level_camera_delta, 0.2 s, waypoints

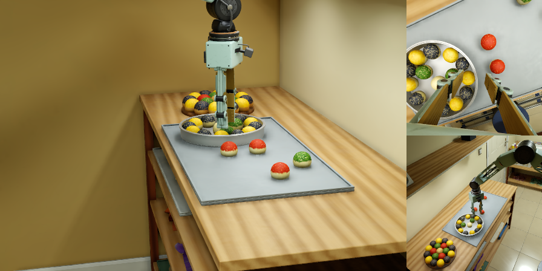R 57 526 2010, 1 100 1, -33 1 -94, 63. Base. Camera 630, -1 28 96, 100 2 0

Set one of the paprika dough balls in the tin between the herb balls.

R504502448499499501499 B500500500
